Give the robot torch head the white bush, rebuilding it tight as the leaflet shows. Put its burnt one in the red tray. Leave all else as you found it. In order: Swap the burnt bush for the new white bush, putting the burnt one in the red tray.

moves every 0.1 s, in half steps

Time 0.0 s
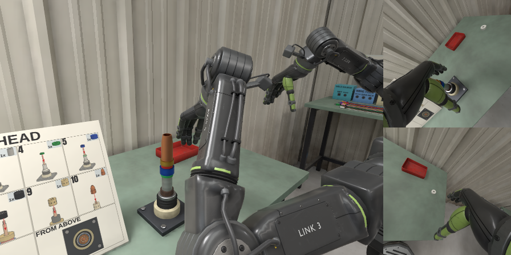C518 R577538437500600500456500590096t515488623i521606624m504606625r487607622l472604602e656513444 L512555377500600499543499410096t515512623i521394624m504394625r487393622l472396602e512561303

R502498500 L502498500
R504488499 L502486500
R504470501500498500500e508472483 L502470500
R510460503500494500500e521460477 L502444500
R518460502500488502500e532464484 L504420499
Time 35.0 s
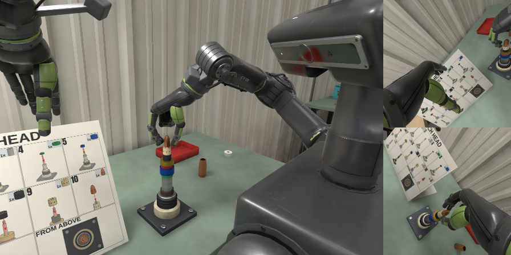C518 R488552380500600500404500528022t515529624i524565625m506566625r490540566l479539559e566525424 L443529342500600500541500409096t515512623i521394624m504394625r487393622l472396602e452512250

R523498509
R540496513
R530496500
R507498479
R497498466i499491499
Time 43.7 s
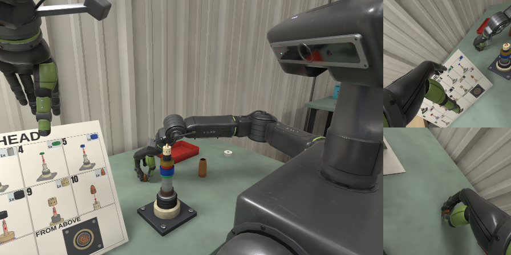C518 R465602423500600500409500541005t514536624i524555626m506557625r490543556l478542551e563556430 L443529342500600500541500409096t515512623i521394624m504394625r487393622l472396602e452512250

R502496500t502511496i498493497m500495498
Rt501504499i499498499m500498499
Rt500499500i500501500m500501500
R504492499t500497500i500503500m500503500
R504476499t500495500i500505500m500505500
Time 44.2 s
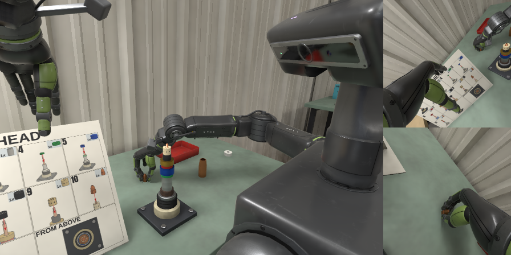C518 R465602423500600500409500541009t514534624i524557626m506558625r490543556l478542551e563556430 L443529342500600500541500409096t515512623i521394624m504394625r487393622l472396602e452512250

R502458500t501484500i500518499m500518500r500498504l501498503
R505438493t501486500m500515500r500499503l500499503
R512422482500498500500t500490500i500511500m500509501r500498507l500499504
R522414465500496500500t500497500m500501500r500499504l500499502
R528412450500494500500r500500504l501498504
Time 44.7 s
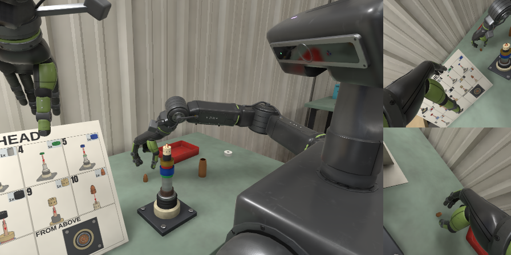C518 R467585419499600500408499539039t515520624i524574625m507574625r490541562l478540555e564548430 L443529342500600500541500409096t515512623i521394624m504394625r487393622l472396602e452512250

R533412443500494498500r500500502l501499504
R533410443500494498500r500500502
R533410443500492500500r500500502l500500502
R532408441498492500500r500500502
R532408441498494500500r500499501
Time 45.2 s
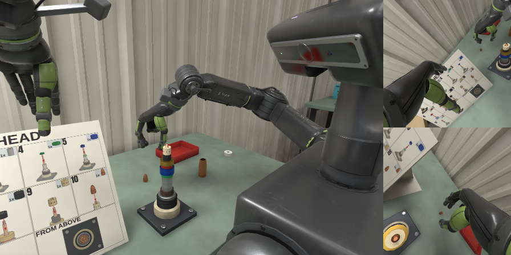C518 R475564405500600500406499534039t515520625i524574626m507573625r490541565l479539559e565536428 L443529342500600500541500409096t515512623i521394624m504394625r487393622l472396602e452512250

R532412441500494500500r500499501
R536426437500494500500
R537442432500494498500
R537468432
R536494437
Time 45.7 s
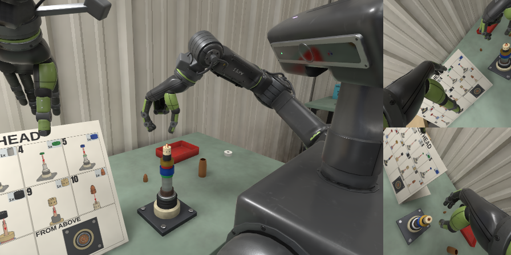C518 R485545386500600501404500529039t515520625i524574626m507573625r490540566l479539559e565524424 L443529342500600500541500409096t515512623i521394624m504394625r487393622l472396602e452512250

R526520456498500500500
R515540478
R507552493
R502552500
R500544502
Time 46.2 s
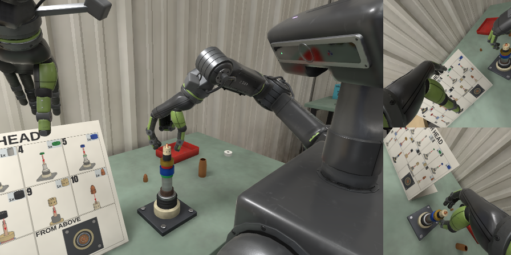C518 R488556380500600500404500529039t515520625i524574626m507573625r490540566l479539559e565528425 L443529342500600500541500409096t515512623i521394624m504394625r487393622l472396602e452512250

R502532500
R504516499
hold
hold
hold
Rt500506500i500494500m500496501
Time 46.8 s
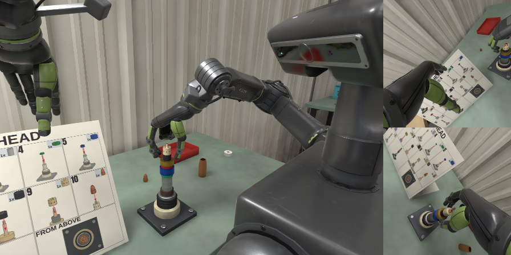C518 R488560380500600500404500529038t515520625i524573626m507573625r490540566l479539559e565530426 L443529342500600500541500409096t515512623i521394624m504394625r487393622l472396602e452512250

hold
R502498500i500494500m500495500
Rt500505500i500494500m500494500
Rt500504500i500494500m500494500
Rt500505500i500494500m500495500
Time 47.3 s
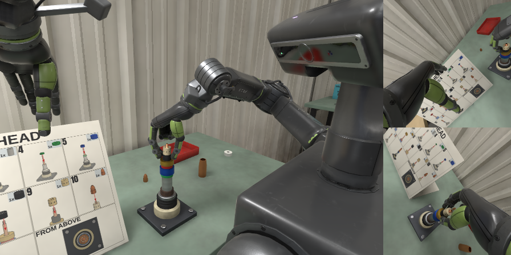C518 R488560380500600500404500529021t515528625i524563626m506564626r490540566l479539559e565530426 L443529342500600500541500409096t515512623i521394624m504394625r487393622l472396602e452512250

Rt500505500i500494500m500494500
Rt500505500i500494500m500494500
Rt500500499i500494500m500499500
Rt500503499i499498499m500498499
Rt501508498i499497499m500496498r500500499l500500499
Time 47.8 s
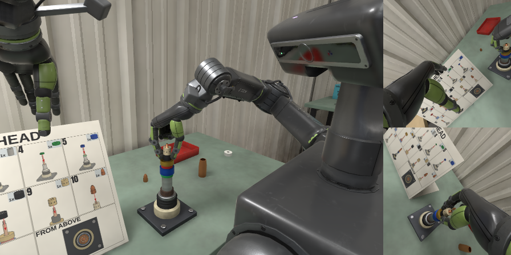C518 R488560380500600500404500529016t515529625i524558626m507561626r490540566l479539559e565530426 L443529342500600500541500409096t515512623i521394624m504394625r487393622l472396602e452512250

Rt501513497i499496498m499494497r500500497l501500497
Rt501511498i499496499m499495498
Rr500500497
R502498502m500495498r500500497l501500498
Ri499496498l500500498
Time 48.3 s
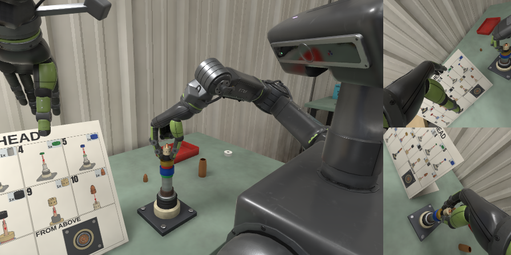C518 R488560380500600500404500529014t515531625i524558626m506561626r490540562l479539556e565530426 L443529342500600500541500409096t515512623i521394624m504394625r487393622l472396602e452512250

Rt500509497r500500497l500500498
Rr500500497l500500498
hold
R502488500r500501498l500501498
R502472502e503480494
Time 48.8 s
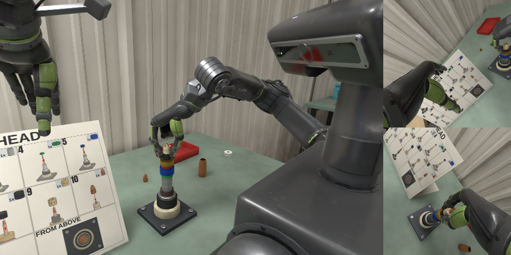C518 R488559380500600500404500529014t515531624i524558625m506561626r490540558l479540553e565530426 L443529342500600500541500409096t515512623i521394624m504394625r487393622l472396602e452512250

R502456502
R502444502r499501499l500501499
R502442502
R504448501
R513462510r500501499l500501499
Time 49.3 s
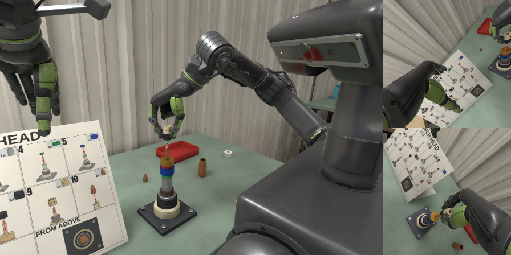C518 R488546380500600500404500529014t515531624i524558625m506561626r490541557l478541552e565523423 L443529342500600500541500409096t515512623i521394624m504394625r487393622l472396602e452512250

R527476523
R543490539
R559504553500502500500
R564524558500504500500
R558548553500506500500
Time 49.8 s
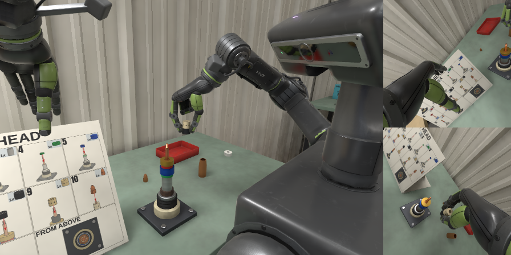C518 R501547392500600500405500531014t515531624i524558625m506561626r490542556l478542551e579527429 L443529342500600500541500409096t515512623i521394624m504394625r487393622l472396602e452512250

R550566544500510500500
R546578540500512498500
R543582539500512500500
R543582539500512500500
R543580539500512500500e569542501
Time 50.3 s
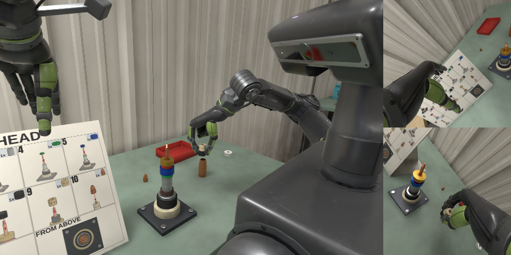C518 R513569403500600500409500541014t515531624i524558625m506561626r490542556l478542551e596541433 L443529342500600500541500409096t515512623i521394624m504394625r487393622l472396602e452512250

R543580539502512498500
R543580537502512500500
R543582537500512500500
R539580533500510500500
R529576524500508500500
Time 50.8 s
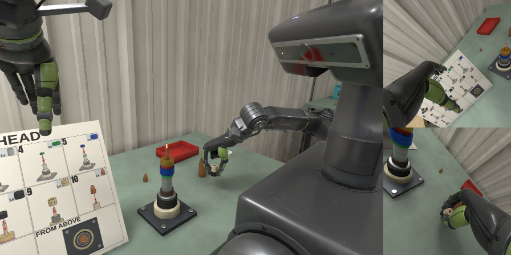C518 R523591413500600500413500550014t515531624i524558625m506561626r490542556l478542551e614553431 L443529342500600500541500409096t515512623i521394624m504394625r487393622l472396602e452512250

R518566514
R507552505500502500500
R502534502
R500514500
hold
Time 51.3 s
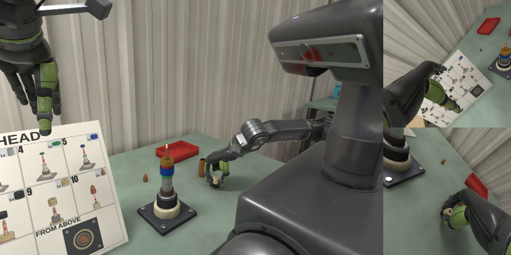C518 R525601414500600500414500552014t515531624i524558625m506561626r490542556l478542551e618557429 L443529342500600500541500409096t515512623i521394624m504394625r487393622l472396602e452512250

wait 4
R498498500
Rt499509497r500501500
hold
hold
R500502500
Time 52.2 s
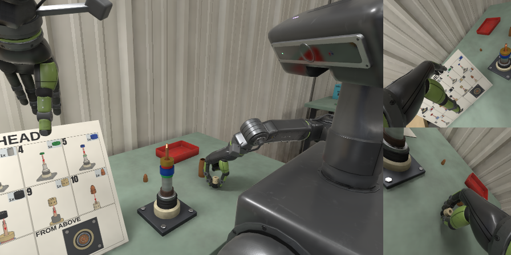C518 R524601414500600500414500551014t514531624i524558625m506561626r490543556l478542551e618557430 L443529342500600500541500409096t515512623i521394624m504394625r487393622l472396602e452512250

R500504500
R502506500
R502506500
R500506498
R500504498
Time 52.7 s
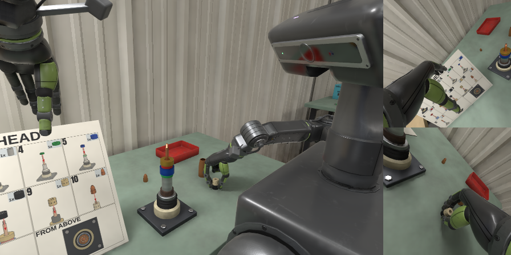C518 R524603414500600500414500552014t514531624i524558625m506561626r490543557l478542551e618558430 L443529342500600500541500409096t515512623i521394624m504394625r487393622l472396602e452512250

R500504500
R502506500
R500498500t501511498
Rr500500499
hold
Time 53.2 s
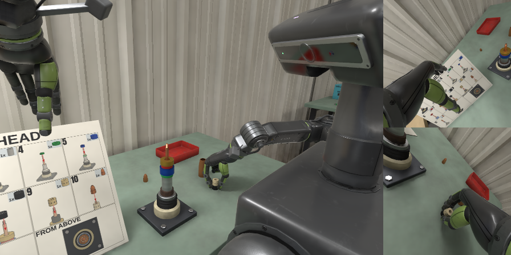C518 R524603414500600500414500552014t514531624i524558625m506561625r490543557l478542551e618558430 L443529342500600500541500409096t515512623i521394624m504394625r487393622l472396602e452512250

Rm500494498
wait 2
R502498500t500505499i500498500m500497499
Rt499500500i500499500m499500500
Rt500498500i500502500m500502500
R500496500t500496500i500504500m500504500
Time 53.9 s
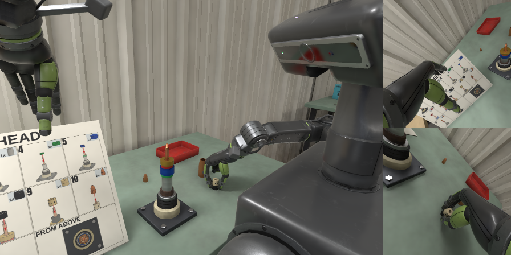C518 R525602414500600500414500551017t514529625i524559625m506563626r490543556l478542551e618558430 L443529342500600500541500409096t515512623i521394624m504394625r487393622l472396602e452512250

R500478500t501490499i500513499m500510499r500499502l500499501
R500458500t501482499i500521499m500518499r500497503l501497503
R498442498500502500500t501486500i500517500m500515500r500498506l500499504
R493432495500504500500t500492500m500509500r500499504l500499503
R482430484500510500500m500502500r500500503l500501504
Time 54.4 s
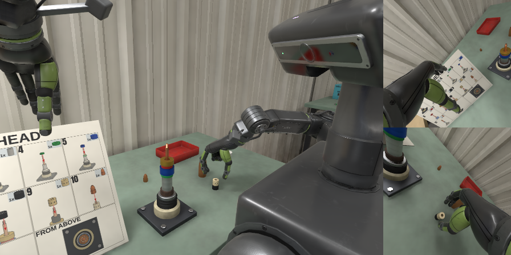C518 R524589414500600500416500553052t515513624i524580625m506581625r490540561l478540555e616554430 L443529342500600500541500409096t515512623i521394624m504394625r487393622l472396602e452512250

R470432472500516500500r500500502l501499505
R461432465500520500500r500500502
R459430463500522500500r500500502e404446509
R458428461500524500500r500500502e405436501
R458428461500524500500r500500502
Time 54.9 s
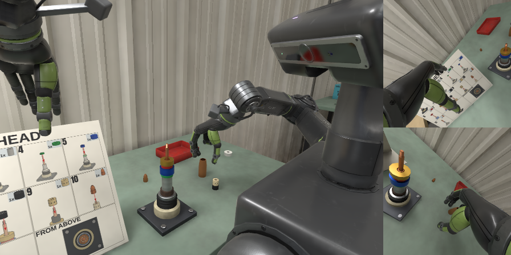C518 R513571404500600500428500569053t515513624i524580625m506580625r490540564l479539559e594542433 L443529342500600500541500409096t515512623i521394624m504394625r487393622l472396602e452512250

R458428461500522500500r500500502e417426481
R458428461500522500500e435406466
R461428463500522500500e451390450
R461428463500522500500e456396443
R460432461500522500500e458408439
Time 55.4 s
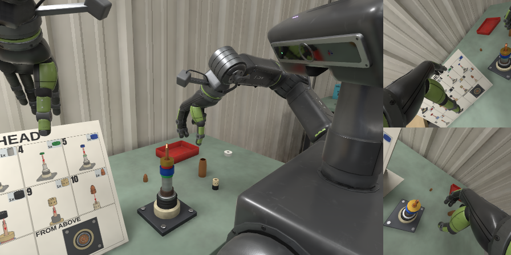C518 R502552393500600500444500583053t515513624i524580625m506580625r490540566l479539559e576517423 L443529342500600500541500409096t515512623i521394624m504394625r487393622l472396602e452512250

R458442459500520500500e459418433
R451460454500512500500e455434433
R445478449500506502500e444460443
R454504456e447484463
R470526470
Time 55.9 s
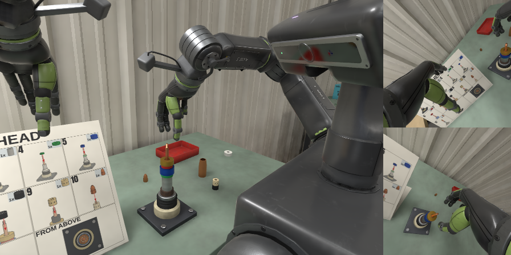C518 R490546382500600500451500587053t515513624i524580625m506580625r490540566l479539559e563503408 L443529341500600500541500409096t515512623i521394624m504394625r487393622l472396602e452512250

R486542488
R497550496
R502554500
R502554500
R502544500
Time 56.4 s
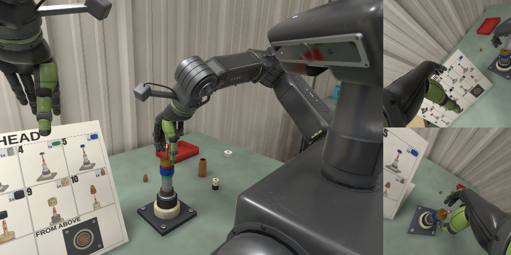C518 R488561380500600500451500587053t515513624i524580625m506580625r490540566l479539559e558507409 L443529342500600500541500409096t515512623i521394624m504394625r487393622l472396602e452512250

R502530500
R504516499
hold
R502498502
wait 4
R504498501
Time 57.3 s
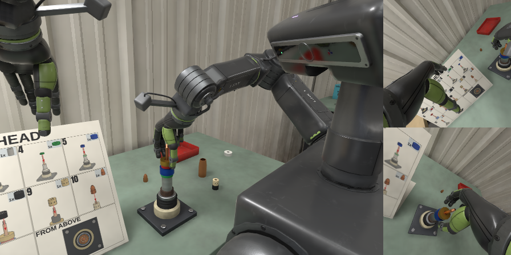C518 R488564380500600500451500587053t515513624i524580625m506580625r490540566l479539559e557509410 L443529342500600500541500409096t515512623i521394624m504394625r487393622l472396602e452512250

hold
hold
hold
R502500500t500505500i500495500m500495500
hold
R502500500t500505500i500495500m500495500
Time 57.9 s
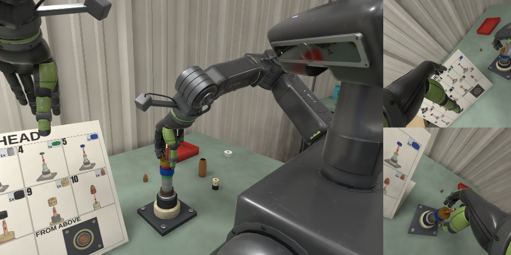C518 R488564380500600500451500587044t515517624i524576625m506576625r490540566l479539559e558509410 L443529342500600500541500409096t515512623i521394624m504394625r487393622l472396602e452512250

R502500500t500504500i500495500m500495500
Rt500504500i500495500m500495500
Rt500504500i500495500m500495500
Rt500504500i500495500m500495500
Rt500504500i500495500m500495500
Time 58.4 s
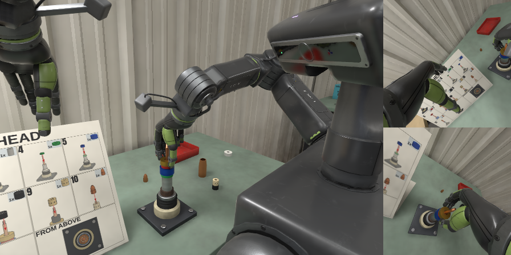C518 R488564380500600500451500587032t515522624i524569625m506569625r490540566l479539559e557509410 L443529342500600500541500409096t515512623i521394624m504394625r487393622l472396602e452512250

Rt500504500i500495500m500495500
Rt500501500i500499500m501500500
Rt501511498i499495499m500495498r500500499l500500499
Rt502522494i498489497m500490496r500500497l500500497
Rt503531489i498484495m499485494l501500497
Rr500500497
Rt503530489i498483494m499484493r500500497l501501497
